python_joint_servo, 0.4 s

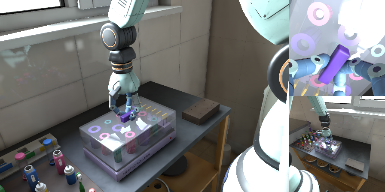R joints -9 26 118 -2 31 7, 401 68 887, -3 0 -100, 100 6 -3, 10, tips 0 -19 145, 4 9 141, -6 8 141. Torso joints 283. Base. Camera -95 445 1272, 66 -60 -46, -69 -72 -5
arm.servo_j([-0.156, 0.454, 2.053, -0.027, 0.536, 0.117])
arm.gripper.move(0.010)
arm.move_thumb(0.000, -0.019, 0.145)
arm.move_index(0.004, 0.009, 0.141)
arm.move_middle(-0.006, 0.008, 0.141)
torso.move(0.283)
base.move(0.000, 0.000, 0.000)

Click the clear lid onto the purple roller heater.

arm.servo_j([-0.155, 0.435, 2.061, -0.028, 0.540, 0.117])
arm.gripper.move(0.000)
arm.move_thumb(0.000, 0.006, 0.132)
arm.move_index(-0.013, -0.008, 0.126)
arm.move_middle(0.011, -0.006, 0.127)
